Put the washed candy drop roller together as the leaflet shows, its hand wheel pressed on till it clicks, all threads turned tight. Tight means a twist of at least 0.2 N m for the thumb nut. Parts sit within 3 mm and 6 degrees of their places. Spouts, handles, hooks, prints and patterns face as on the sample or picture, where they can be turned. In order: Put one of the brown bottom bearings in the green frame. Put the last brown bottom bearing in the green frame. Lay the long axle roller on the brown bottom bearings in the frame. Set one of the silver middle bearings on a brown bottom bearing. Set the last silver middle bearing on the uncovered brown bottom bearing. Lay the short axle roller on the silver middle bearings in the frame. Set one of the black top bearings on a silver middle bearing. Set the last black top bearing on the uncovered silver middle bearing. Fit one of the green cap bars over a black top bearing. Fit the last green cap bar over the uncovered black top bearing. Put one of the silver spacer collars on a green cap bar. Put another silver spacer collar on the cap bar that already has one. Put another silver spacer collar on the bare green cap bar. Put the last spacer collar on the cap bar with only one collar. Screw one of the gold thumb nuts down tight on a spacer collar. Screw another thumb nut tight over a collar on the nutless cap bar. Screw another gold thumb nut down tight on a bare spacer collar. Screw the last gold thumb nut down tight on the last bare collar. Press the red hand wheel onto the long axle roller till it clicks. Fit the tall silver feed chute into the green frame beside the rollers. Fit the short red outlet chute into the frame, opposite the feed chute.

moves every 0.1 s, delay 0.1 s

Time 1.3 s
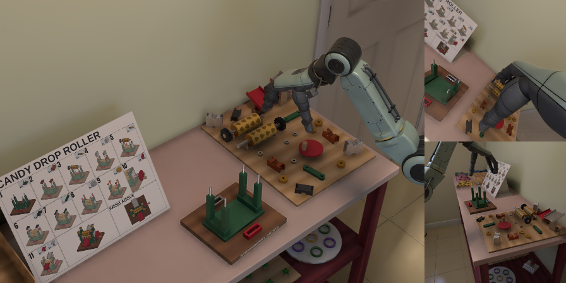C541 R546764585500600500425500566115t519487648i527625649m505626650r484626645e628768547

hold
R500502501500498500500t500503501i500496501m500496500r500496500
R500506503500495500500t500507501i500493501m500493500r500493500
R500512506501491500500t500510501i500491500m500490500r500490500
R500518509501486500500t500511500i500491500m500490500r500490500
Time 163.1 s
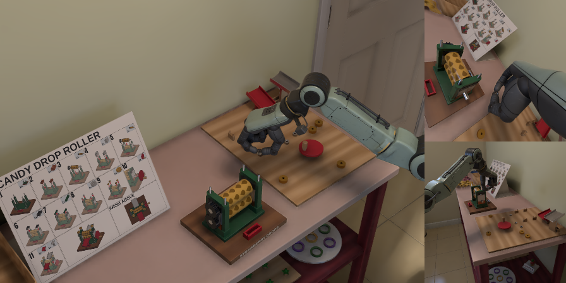C541 R526794582498600501403498526002t522541628i524570630m508554576r487552568e632773555

R480492479499501501500
R483499482
R490507489
R496512496
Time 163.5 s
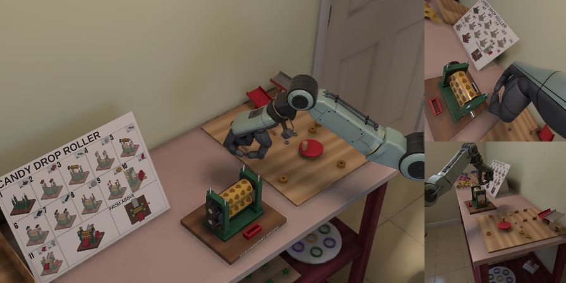C541 R518793573498600500404498527002t522541628i524570630m508554576r487552568e627771553

R499508499
hold
hold
hold
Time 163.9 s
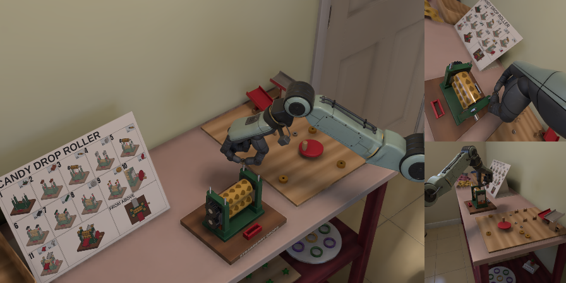C541 R518795572497600500404497527002t522541628i524570630m508554576r487552568e627772553

R500500500501501500500
hold
R501500500500500500500
hold
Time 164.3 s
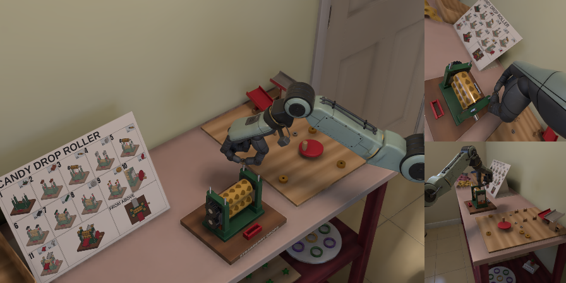C541 R518795572497600501404497528002t522541628i524570630m508554576r486552568e627772553

hold
Rt502510495i502489494
hold
R501503499
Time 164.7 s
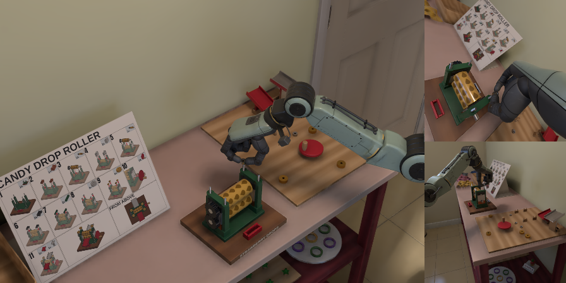C541 R518795572497600501404497528002t523541628i524570630m508554576r487552568e627772553

R502505499
R501507499
R500506500
R500503500
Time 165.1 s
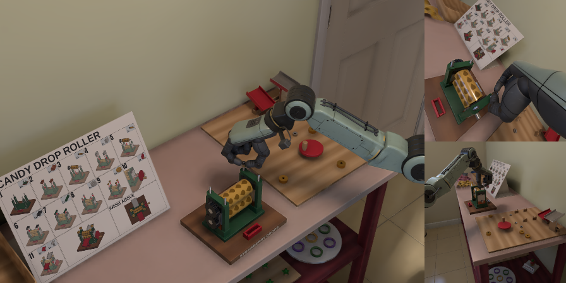C541 R518797572497600501404497528002t523541628i524570630m508554576r487552568e629772553

R500501500
hold
hold
R500503500
R500506500
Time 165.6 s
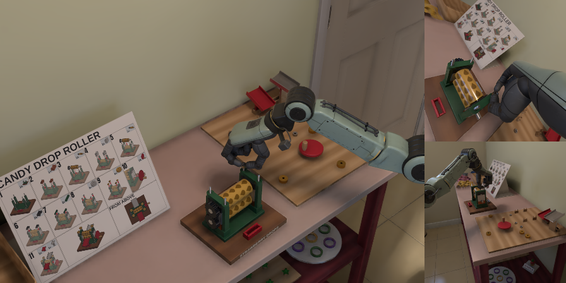C541 R518798572497600501404497528002t523541628i524570630m508554576r487552568e629773553

R500508500
R500507500
R500504500
hold
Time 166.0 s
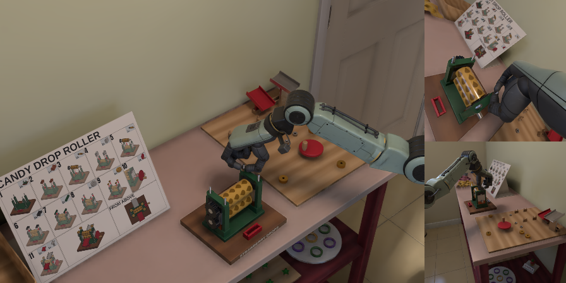C541 R518801572497600501404497528002t523541628i524570630m508554576r486552568e630773552

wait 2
Rt501507497i502492496
Rt500502499i500498499
Rt500499500i500501500
hold
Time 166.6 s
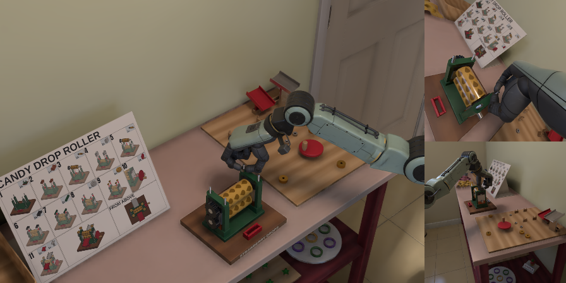C541 R518801572497600501404497528002t523541628i524570630m508554576r487552568e630773552

Rt500499500i500501500
Rt500499500i500501500
Rt500496500i499503500
Rt500494501i499506500m500499504r500498504
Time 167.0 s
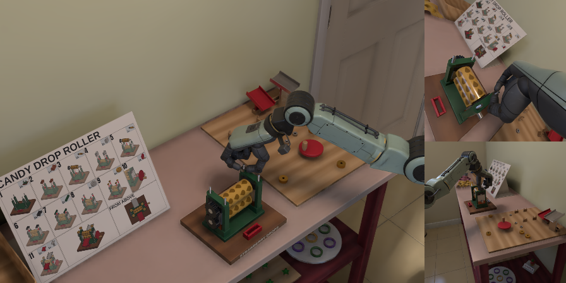C541 R518801572497600501404497528005t523539628i524572631m508554576r487552568e630773552

Rt500496500m500498508r500499506
Rt500499500i500503500m500498509r500499506
R500499500m499500507r500499506
R500493500m499501505r500498505
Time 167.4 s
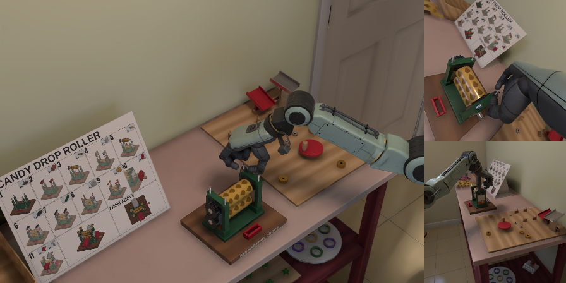C541 R518801572497600501404497528010t523535629i524577631m508552586r487550575e630773552

R501485501m500501504r500498504
R502478505500502500500r500499503
R504479512500505500500m500500501
R507496524500510499500
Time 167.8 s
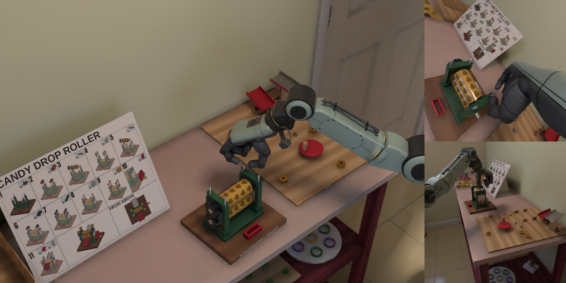C541 R519794574497600501405497530011t523535629i524578631m508553589r487548579e628772553

R511515535500515499500
R513525539499517499500
R512527538500516499500
R512528537501516499500
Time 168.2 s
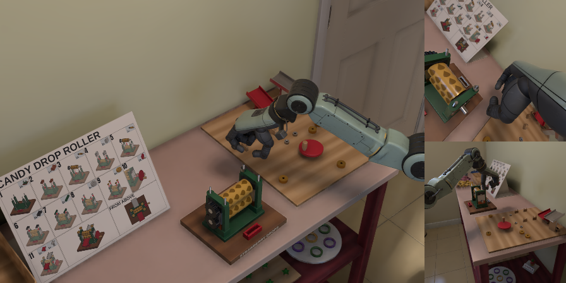C541 R523800589498600500414499551011t523535629i524578631m508553589r487548580e631773556

R512528537500516500500
R512527538500516500500
R513525539501516499500
R513525539501517499500
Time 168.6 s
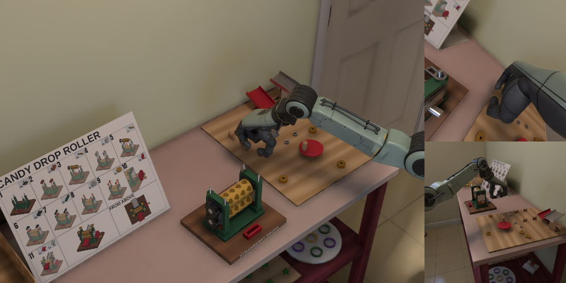C541 R529812606499600500429500570011t523535629i524578631m508553589r487548580e633773559

R512525538500517500500
R511525534500515500500
R509523529501512500500
R505518519501508500500
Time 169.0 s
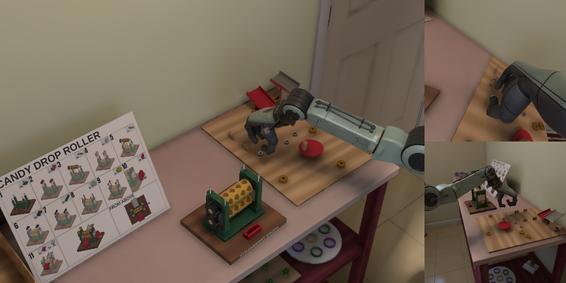C541 R534824622500600499448501585011t523535629i524578631m508553589r487548580e631772563

R502513508
R501507502501501500500
hold
hold
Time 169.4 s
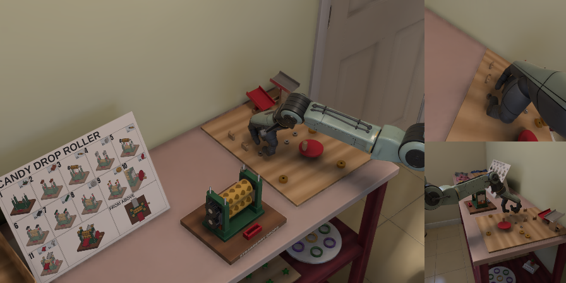C541 R535828625500600500452500588011t523535629i524578631m508553589r487548580e631772563

R500500500
hold
hold
hold
R499504499
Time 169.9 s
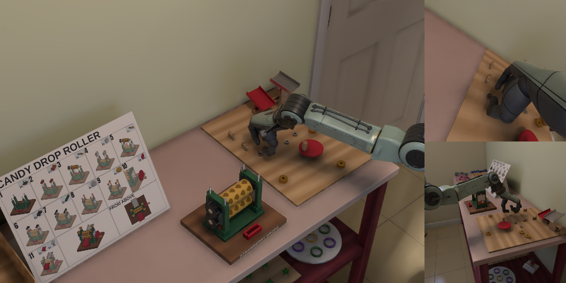C541 R535829625500600500452500588011t523535629i524578631m508553589r487548580e631772563

R498508498
R498511498
R498512499
R499511499
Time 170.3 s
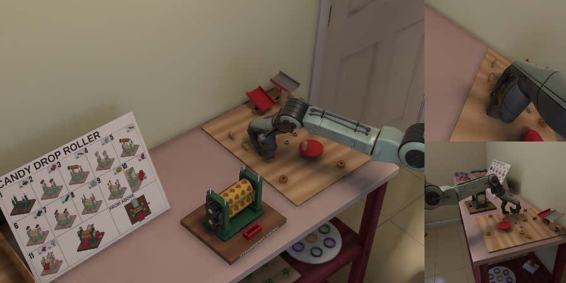C541 R534833625500600500452500588011t523535629i524578631m508553589r487548580e630772563

R500508500t500502500i500498500
R500505500t499505500i500495500
hold
Rt500503500i501495500
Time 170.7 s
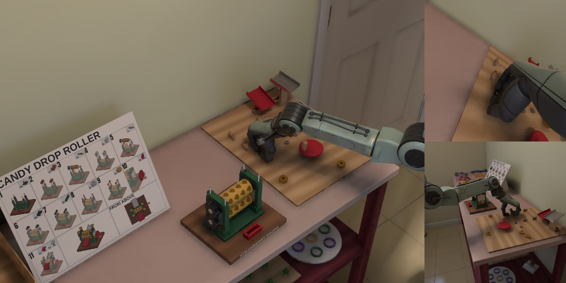C541 R534835625500600500452500588004t522539629i524573630m508553589r487548580e630771563

Ri500495500
Rt500501500
Rt500499499i500499500
Rt501504497i501496497m500500497r500500497
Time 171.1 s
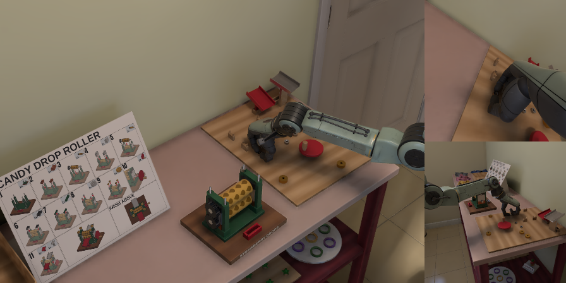C541 R534835625500600500452500588003t522539629i524571630m508553589r487548580e630771563

Rt501509495i501492495m500500496r500500496
Ri501492496
R500500500t501510496i502490496m500500496r500500497
R500497500m500500496r500500497
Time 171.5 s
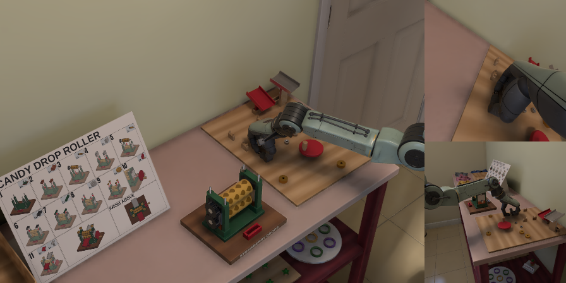C541 R534835625500600500452500588002t522540627i524570629m508553585r487548576e630771563

R500495500m500500496r500500497
R500492500t501511496i501489495m500500496r500501497
R500489500m500500496r500501497
R500481499
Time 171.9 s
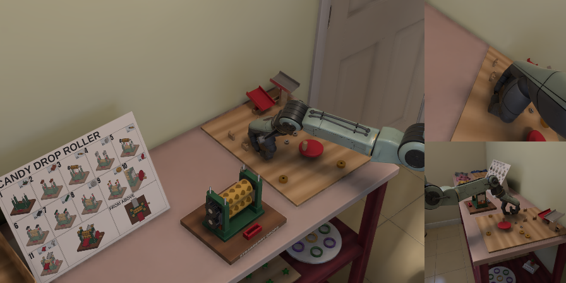C541 R534832625500600500452500588001t522540628i524569630m508553579r487549571e630772563

R499473496500498500500i502489494m500501497r500501497
R498470483500491500500
R497471469500484500500
R496472461500480500500r500501498
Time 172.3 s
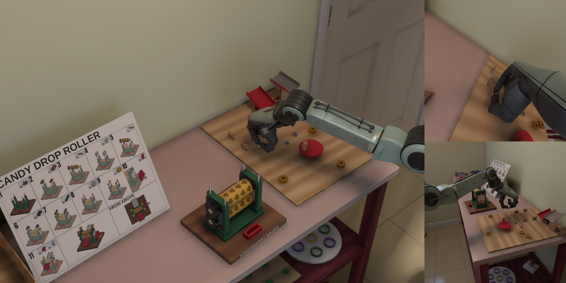C541 R533819617499600500441499581002t522540628i524569631m508554576r487550569e633773560

R496473459500479500500
R495474460500478500500
R495475460499478500500
R495474459499478500500
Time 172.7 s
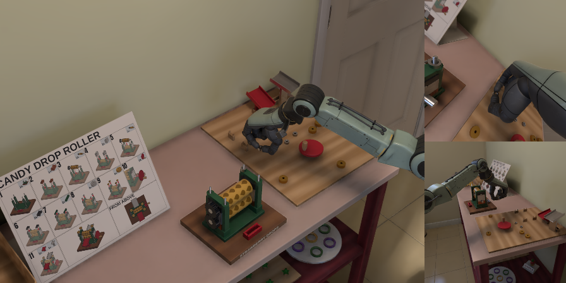C541 R531807599499600501418499557002t522540628i524569631m508554576r487551567e637775556

R495473459499479500500
R495473459499479500500
R495475459499478501500
R495479459499478501500
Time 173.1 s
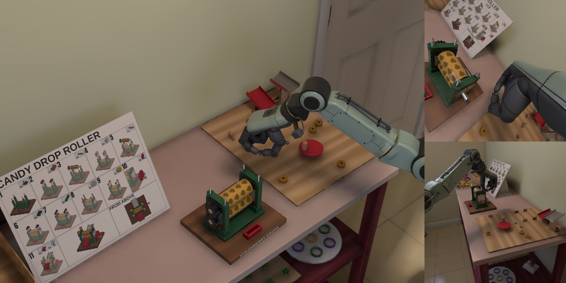C541 R529796581498600501404498527002t522540628i524569631m508554576r487551567e636775554

R495483460499479500500
R496490463499480500500
R496498468499483500500
R497507479499489500500
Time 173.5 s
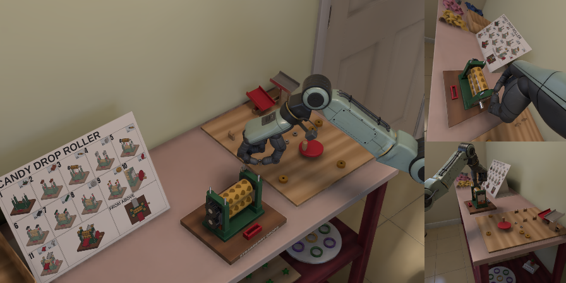C541 R528791564497600500400497498002t522540628i524569631m508554576r487551567e634774553

R498511490499495500500
R500508497
hold
R500500501500500501500
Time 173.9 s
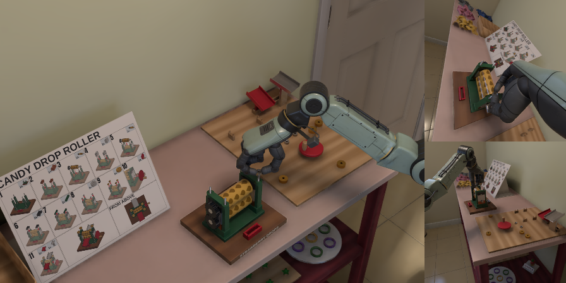C541 R528794562498600499400498494002t522540628i524569631m508554576r487551567e635775552

hold
hold
R500500500
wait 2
R501503500
R501506500
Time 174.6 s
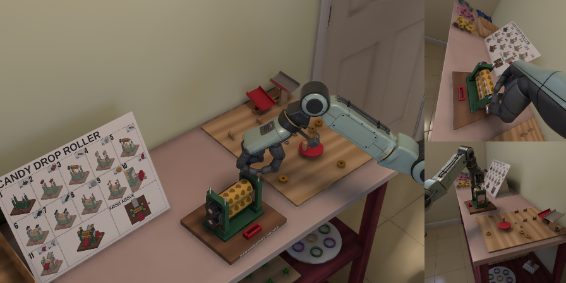C541 R528795562497600500400497493002t522540628i524569631m508554576r487551567e635775552

R501507500
R500506500
R500504500
hold
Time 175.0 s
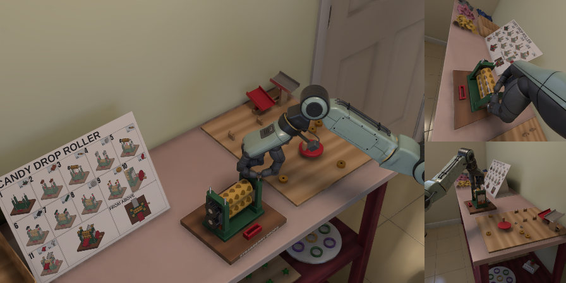C541 R528797562497600500400497493002t522540628i524569631m508554576r487551567e636775552

hold
hold
R500503500
R500507500
R500508500
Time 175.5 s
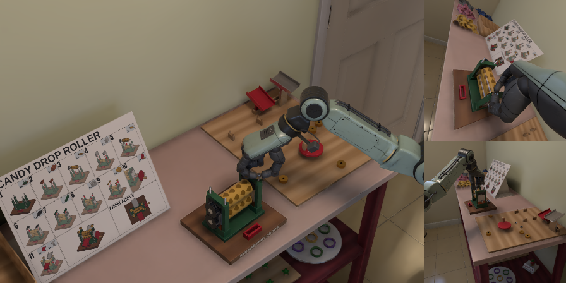C541 R528799562497600500400497493002t522540628i524569631m508554576r487551567e637775552

R500507500
R500504500
hold
hold
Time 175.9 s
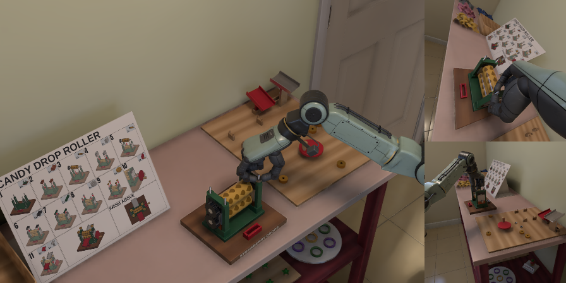C541 R528801562497600500400497493002t522540628i524569631m508554576r487551567e638776552

Rt501505498i501494497
Rt500501500i500499500
Rt500499500i500501500
Rt500499500
Rt500499500i500501500
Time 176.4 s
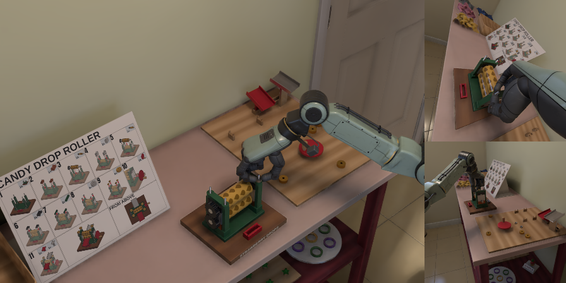C541 R528801562497600500400497493004t522539629i524571631m508554576r487551567e638776552

Rt500499500i500501500
Rt500495499i499506499m500500501r500500501
Rt500495500i499507500m500499506r500498506
Rt500497500i499505500m500500507
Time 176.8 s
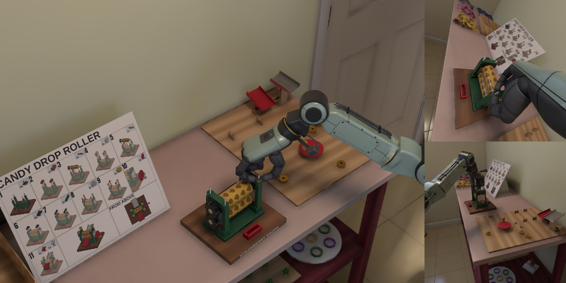C541 R528801562497600500400497493011t522534628i523577631m508553580r487550571e638776552

Rt501501501m500500507r500499506
R500496500m500500507r500499507
R500488500t500501500m500499506r500499506
R502481505500499500500
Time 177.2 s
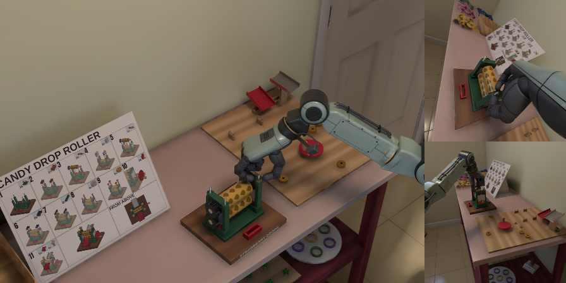C541 R528799562497600500400497493010t522536629i523578631m508553588r487548578e637775552

R505477515500497499500
R509485527500495499500r500500501
R513499540500494499500
R516513547500493499500
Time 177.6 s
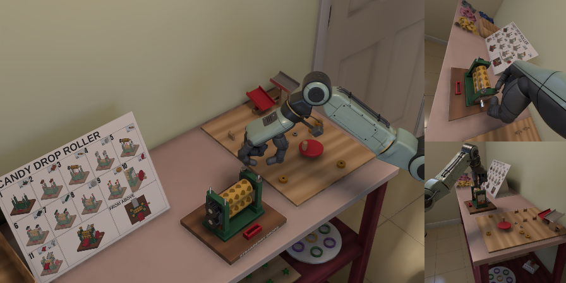C541 R531793573498600500401498487010t522536629i523578631m508552589r487548580e635774557

R516519547500493499500
R516523545500493499500
R515524544500493500500
R515524544500493500500
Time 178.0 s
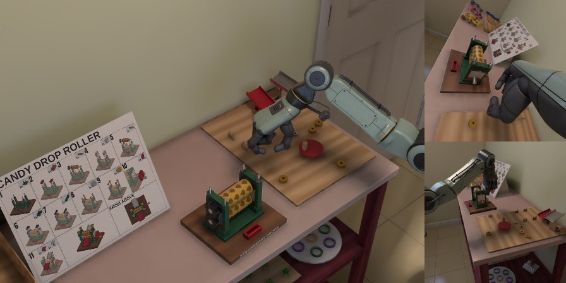C541 R538803594498600499403498475010t522536629i523578631m508552589r487548580e637774564

R515524544501493499500
R515524544501493499500
R515524544501493499500
R515524544501494499500
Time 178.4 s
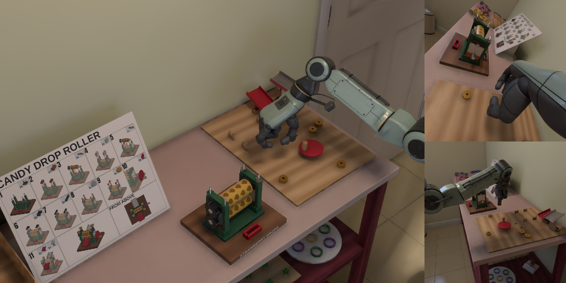C541 R545814614499600499407499465010t522536629i523578631m508552589r487548580e635771574

R515524544501494499500
R515523543501493500500
R514522541501493500500
R512519533501495499500
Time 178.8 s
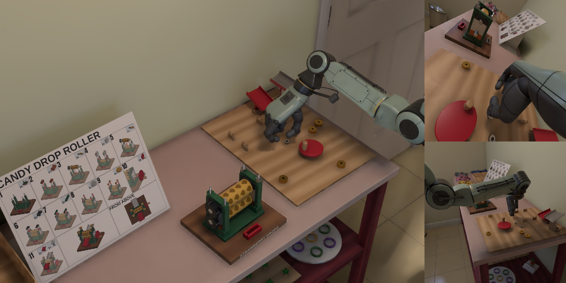C541 R552824633500600499411500455010t522536629i523578631m508552589r487548580e632765586

R508513523501497499500
R504507512501498500500
R502502504
R500500501
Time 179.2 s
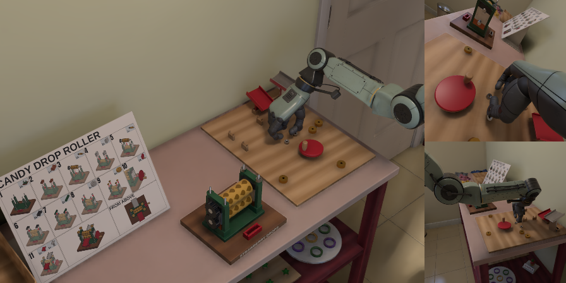C541 R554828640500600500412500452010t522536629i523578631m508552589r487548580e631761592

R500500500
hold
hold
hold
hold
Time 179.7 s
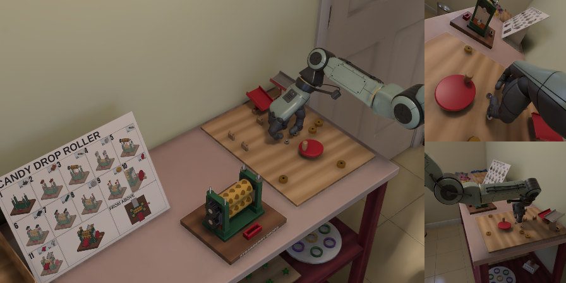C541 R554828640500600500412500452010t522536629i523578631m508552589r487548580e631761592

R501504498
R501509497
R501511498
R501511499
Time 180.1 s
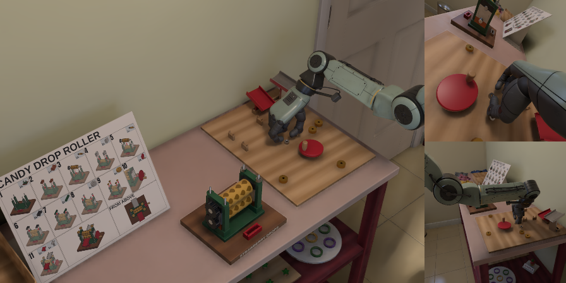C541 R554832639500600500412500452010t522536629i523578631m508552589r487548580e631762591

R501511499
R501509499
R500505500
hold
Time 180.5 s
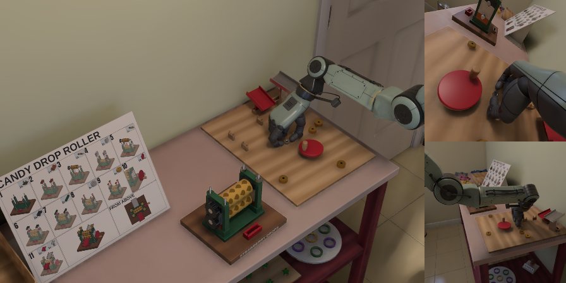C541 R555835639500600500412500452010t522536629i523577630m508552589r487548580e631761592

hold
Rt500501500i500499501
Rt500504500i500496501
hold
Ri500495500
Rt500502500i500495500
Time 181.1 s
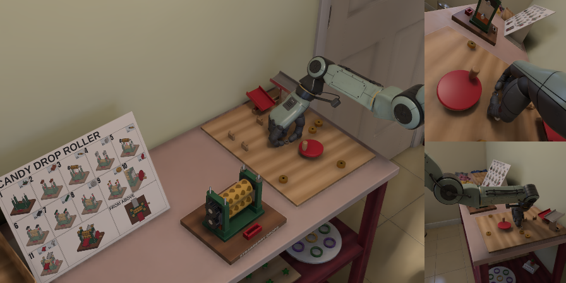C541 R554835639500600500412500452005t522539629i524574630m508552589r487548580e631761592

Ri500495500
Rt500497500i500501500
Rt501502498i501497499m500500499r500500498
Rt501507496i501494497m500500496r500500496
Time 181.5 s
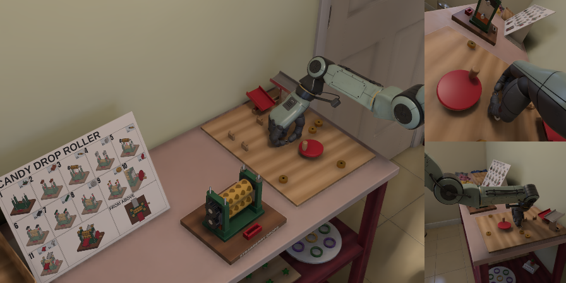C541 R554835639500600500412500452004t522538629i524571630m508552589r487548580e631761592

Rt501510495i501490495
R501500500i501492496m500500496r500500496
R500498500t501510496i502490495m500500496r500500497
R500495500m500500496r500500497
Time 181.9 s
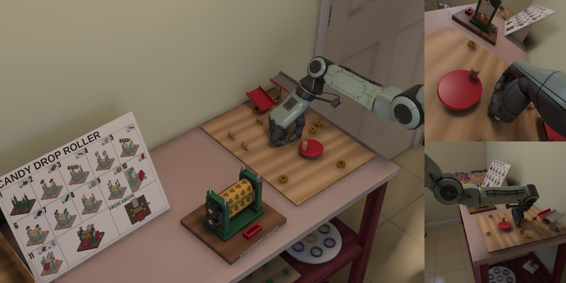C541 R555835639500600500412500452001t522540627i524570629m508552584r487548575e631762592

R500491500i502489495m500500496r500501497
R499489499m500500496r500501497
R495485493
R490481485499501500500t501511496m500501497r500501497
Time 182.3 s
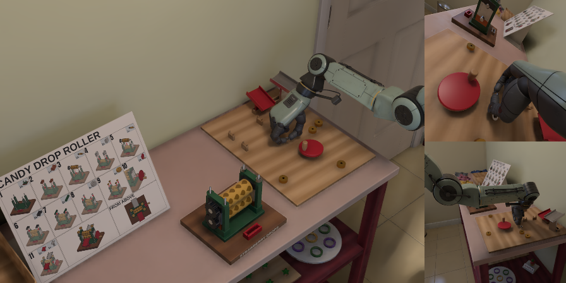C541 R554831638500600500412500452001t522540628i524569630m508553579r487549571e631763590

R483479475
R477478467500501500500
R475477463m500501499r500502499
R475478462499501501500
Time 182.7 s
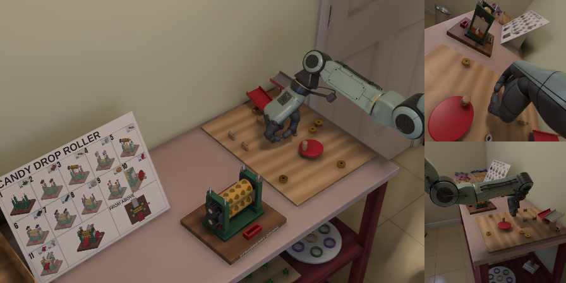C541 R546821626500600500412500453002t522540628i524569630m508554577r487550568e630766582

R475478464
R476478464
R475477464499501500500
R475477463
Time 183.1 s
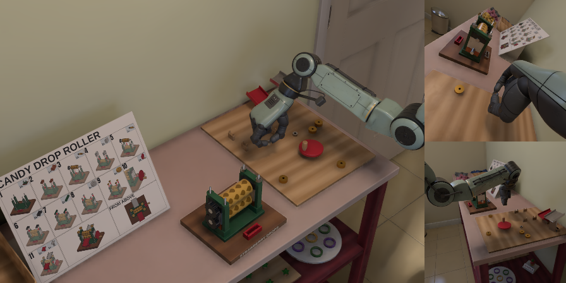C541 R535811609500600500411499454002t522540628i524569630m508554576r487552568e627767576

R475476464500501501500
R475476464
R476476464499501501500
R476476464
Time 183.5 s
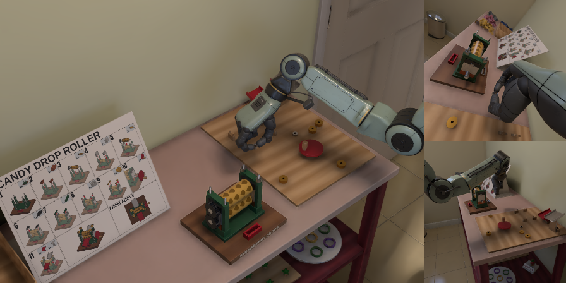C541 R524800593499600500410499456002t522540628i524569630m508554576r487552568e621766570

R475478464499501501500
R474482463
R474488461500501500500
R473493459
